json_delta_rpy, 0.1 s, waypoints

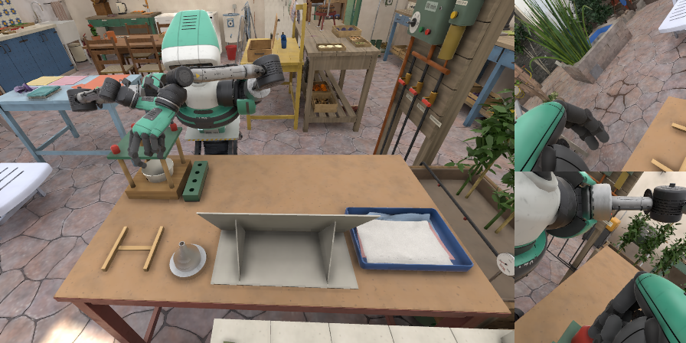R 304 -88 253, -14 28 -95, -15 94 30, 0, tips 21 44 80, 17 48 125, 6 44 75, -10 40 66, -22 38 59. L 650 -20 326, 18 -12 -98, -84 49 -22, 43, tips 15 -18 124, 24 -76 126, 6 -76 126, -10 -40 66, -22 -40 59. Base. Camera 1163 283 696, -77 -3 -63, -2 100 -3

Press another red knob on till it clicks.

{"right": {"position": {"x": 0.4, "y": 0.2, "z": -8.0}, "rotation": {"roll": -0.3, "pitch": 0.1, "yaw": 0.1}, "thumb": {"thumb_x": 0.4, "thumb_y": -0.5, "thumb_z": 0.5}, "index": {"index_x": -0.1, "index_y": -0.7, "index_z": -0.3}, "middle": {"middle_x": -0.1, "middle_y": -0.3, "middle_z": 0.7}, "ring": {"ring_x": 0.0, "ring_y": -0.1, "ring_z": 0.5}, "little": {"little_x": 0.0, "little_y": 0.0, "little_z": -0.1}}, "left": {"position": {"x": 0.1, "y": -0.5, "z": -0.2}, "thumb": {"thumb_x": 0.1, "thumb_y": -0.8, "thumb_z": 0.0}, "index": {"index_x": 0.0, "index_y": -0.1, "index_z": 0.0}, "middle": {"middle_x": 0.0, "middle_y": -0.1, "middle_z": 0.0}, "ring": {"ring_x": 0.0, "ring_y": 0.0, "ring_z": 0.1}, "little": {"little_x": 0.1, "little_y": 0.0, "little_z": 0.1}}, "base": {"forward": -0.5, "left": 0.0, "turn_left": 0.0}}
